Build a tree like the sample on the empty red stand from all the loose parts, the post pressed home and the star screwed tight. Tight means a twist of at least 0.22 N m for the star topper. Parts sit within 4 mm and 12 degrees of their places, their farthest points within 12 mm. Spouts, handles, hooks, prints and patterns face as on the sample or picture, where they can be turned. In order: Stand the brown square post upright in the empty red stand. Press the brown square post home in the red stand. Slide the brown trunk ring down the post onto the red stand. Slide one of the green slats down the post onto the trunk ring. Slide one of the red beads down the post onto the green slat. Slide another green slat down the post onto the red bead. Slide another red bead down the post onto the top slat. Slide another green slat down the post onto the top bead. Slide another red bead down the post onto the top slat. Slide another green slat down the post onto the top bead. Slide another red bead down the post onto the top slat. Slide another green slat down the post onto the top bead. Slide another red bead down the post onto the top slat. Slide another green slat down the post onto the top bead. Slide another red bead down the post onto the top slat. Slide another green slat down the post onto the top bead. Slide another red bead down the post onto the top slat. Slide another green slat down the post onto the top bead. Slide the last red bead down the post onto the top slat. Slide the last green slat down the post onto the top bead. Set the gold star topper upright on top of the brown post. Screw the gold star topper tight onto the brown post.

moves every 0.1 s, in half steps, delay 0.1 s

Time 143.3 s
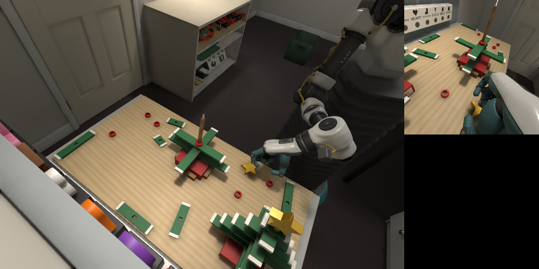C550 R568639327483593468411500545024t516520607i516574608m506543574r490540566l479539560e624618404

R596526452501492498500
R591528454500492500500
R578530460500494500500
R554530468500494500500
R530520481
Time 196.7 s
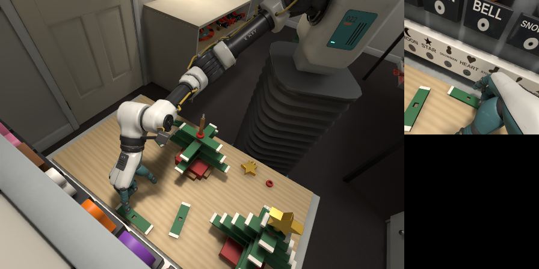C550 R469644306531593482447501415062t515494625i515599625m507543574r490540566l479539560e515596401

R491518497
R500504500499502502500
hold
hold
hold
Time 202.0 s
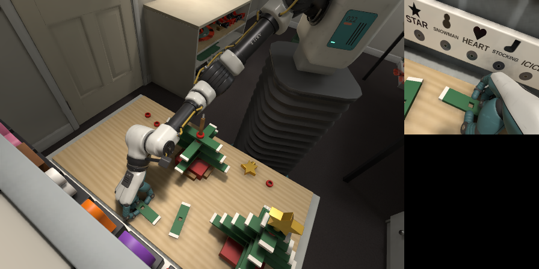C550 R471659303529593479442500419013t518527607i518565608m506543569r490540561l479540555e522599394

R511450510499494502500
R522436514501482504500m500500497r500501497l500501498
R533428520500470506500
R545428523500462506500m500500497l500501498
R551432525500460506500t500511495m500501498r499501498
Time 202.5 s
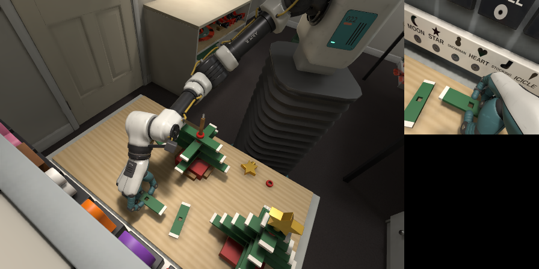C550 R476645307528595484457498410012t518527607i518565608m506543565r490541557l478541552e516599405

R554434526500458506500
R554434526502458507500
R554434526502458507500
R554434526501458504500
R552434527501458503500
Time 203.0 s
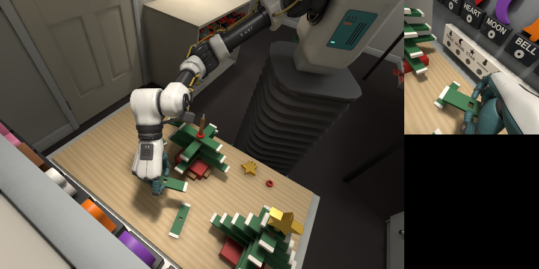C550 R489629314525597495491497400013t518527607i518565608m506544563r490542556l478541551e508592415

R548434526501458503500
R546432525501456503500
R544432526502456501500
R541430528502458501500
R538428531503460499500
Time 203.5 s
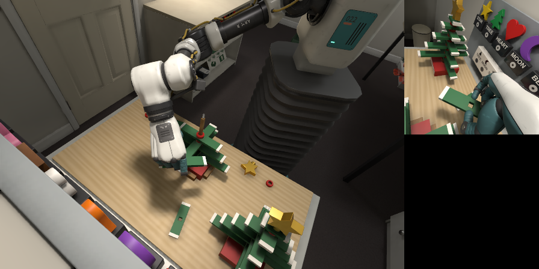C550 R500613321523597505528498404013t518527607i518565608m506544563r490542556l478541551e501582417

R533426533503458497500
R530426536504458495500
R527426542504458495500
R525432549505460493500
R520440556505460491500
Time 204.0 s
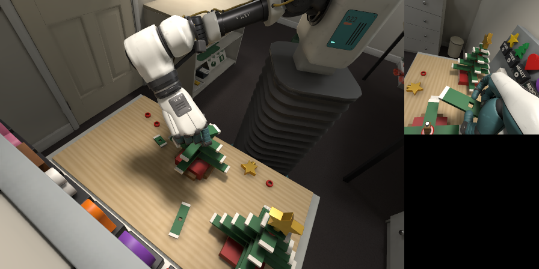C550 R507596331522596516560500420013t518527607i518565608m506544563r490542556l478541551e497573415

R516458563507460492500
R514480569508460495500
R510504565508466495500
R510520550506474496500
R507522532505482498500
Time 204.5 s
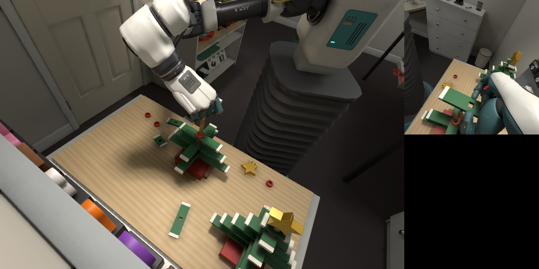C550 R510593347520594528582500443013t518527607i518565608m506544563r490542556l478541551e494565421

Rt499512494i502487494m500501499r500501499l500501499
hold
hold
R502498501
R502500501
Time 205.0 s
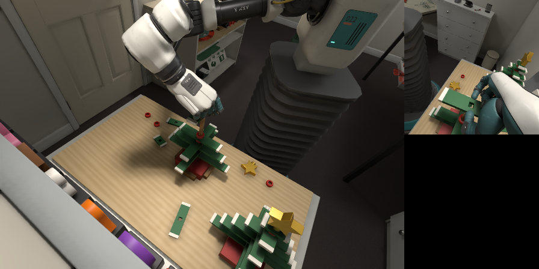C550 R510595349519594530584500446013t517527607i518565609m506545562r490543555l478542550e495566421

R503506497501504503500
R506514494502506505500
R506518494503504503500
R503520497
R502522501
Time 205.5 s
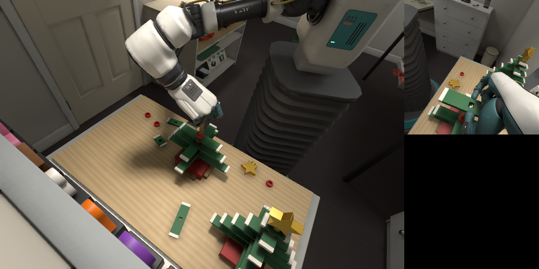C550 R510599348518593531583503444013t517527607i518565609m506545562r490543555l478542550e496569420

R501526503
R502534501499500502500
R502544501
R502560501
R504570501
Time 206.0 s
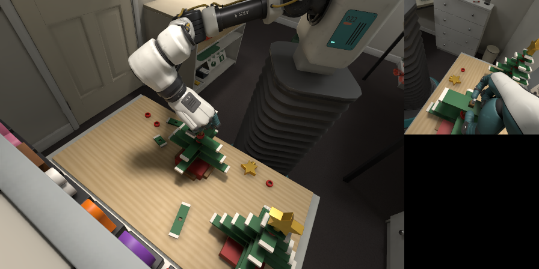C550 R510610348517593531583503444013t517527607i518565609m506545562r490543555l478542550e497574421

R504556501
R502532501
R502510501
hold
hold
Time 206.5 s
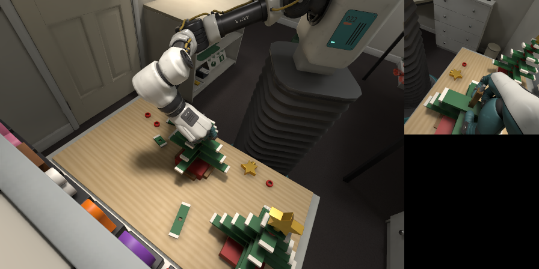C550 R510618348517593531583503444013t517527607i518565609m506545562r490543555l478542550e499579421

hold
R502498501t501506497i501493497
Rt500499500i500499500
R502496501t500498500i500502500
Rt499495501i500505500
Rt499493500i499508500m500499503r500499502l500499501
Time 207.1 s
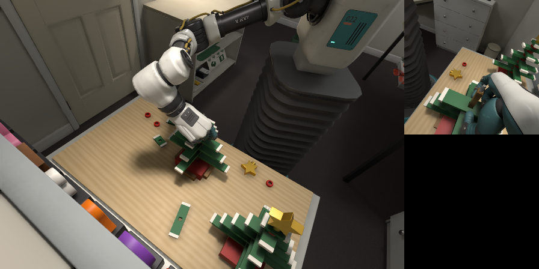C550 R510618348517593531583503444017t517524607i518567609m506545562r490543555l478542550e499579421

Rt500496499i499506499m500499506r500499503l501497503
Rt500499499i499503499r500498507l501497504
Ri499500499m500500506l501499506
Rm500500506l500500505
R503496499m500499505r500500502
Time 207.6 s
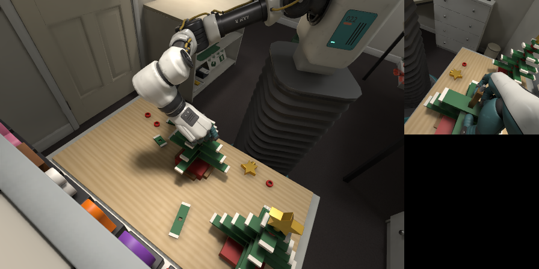C550 R510618348517593531583503444023t516521607i517573608m506544571r490540563l478539557e499579421

R496488492r500500502
R488474481m500500501r500500502l501500501
R489464464r500500502l501500501
R502460452
R532474446r500500501
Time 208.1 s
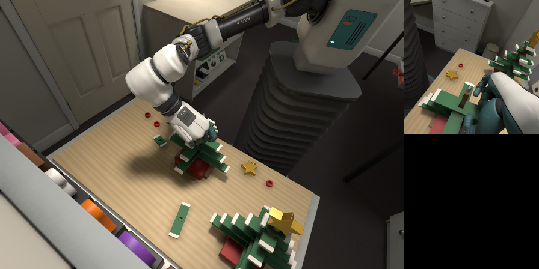C550 R508613341518593531583503444022t516521607i517573608m506544574r490540565l479539559e503583412

R570496447502498501500
R595516454
R605526461500498500500
R605532468
R606540472499500497500
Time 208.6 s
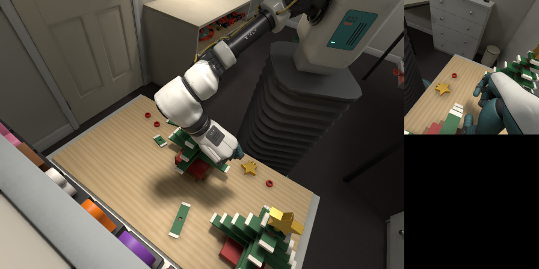C550 R530617330517593532583504445022t516521607i517573608m506544574r490540566l479539559e517598399

R604550478499500497500
R600558483499500497500
R595562490499500497500
R594566493499500497500
R591570496
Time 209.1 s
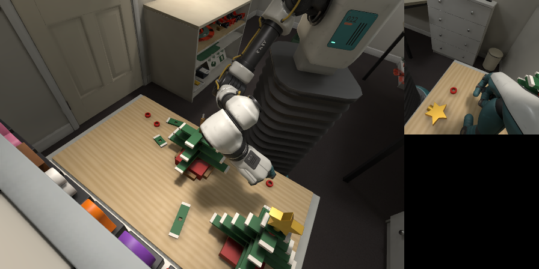C550 R555632326520593532583501445022t516521607i517573608m506544574r490540566l479539559e539613395

R585572499498500499500
R573564503
R556550505
R532532505
R514512503
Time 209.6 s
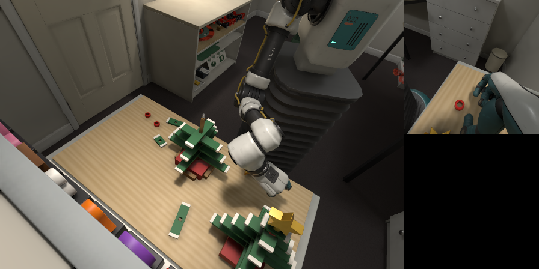C550 R571647326520593531583501445022t516521607i517573608m506544574r490540566l479539559e558620397

hold
hold
R512512507
R523528513
R528542516
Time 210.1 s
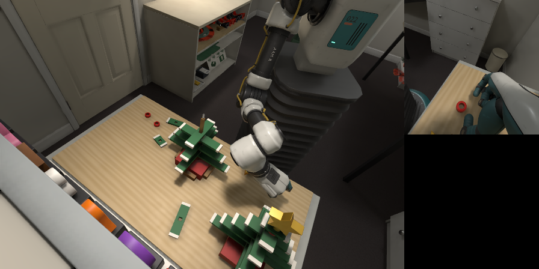C550 R573650327520593531583500445022t516521607i517573608m506544574r490540566l479539559e560621399

R522544514
R514538509
R505528504
R502514501
hold
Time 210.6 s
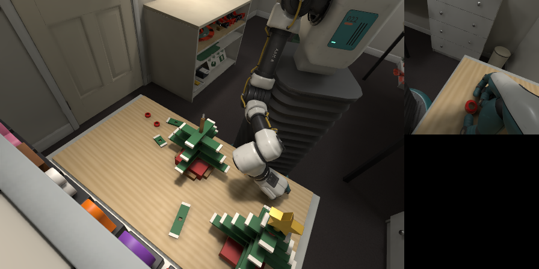C550 R576659329520593531583500445022t516521607i517573608m506544574r490540566l479539559e564622401

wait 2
Rt501505500i501495500
hold
Ri501495500
R502496501t500502500i500495500
Ri500495500
